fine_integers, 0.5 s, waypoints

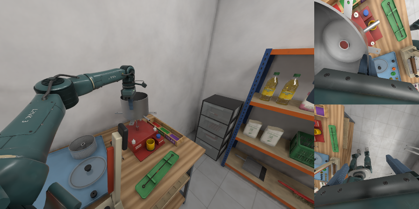R 370 -192 1387, 0 0 -100, 0 -100 0, 110. L 561 417 1163, 0 -1 -100, -91 -41 1, 2. Base. Head 25 25. Camera 114 39 1447, 82 38 -42, 42 -91 0
37019,-19225,138664,31413,15,-11,11000,56115,41739,116285,26259,-17072,50,176,0,0,0,4355,4377

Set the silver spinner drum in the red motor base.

36953,-19260,138679,31416,14,-1,11000,56110,41911,108424,26442,-17201,214,0,-11,5,0,4327,4377
